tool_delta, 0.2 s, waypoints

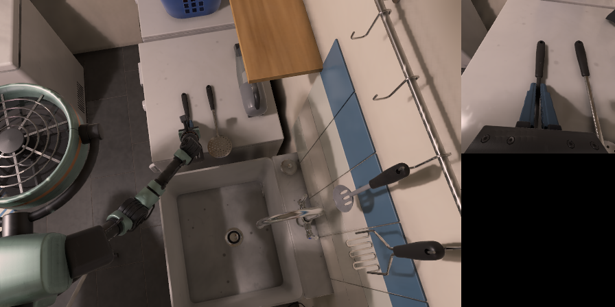R -182 1262 536, -14 71 69, 98 0 20, 8. Camera 1278, 0 95 30, 100 0 0

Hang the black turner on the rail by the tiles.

R500500499500500500492
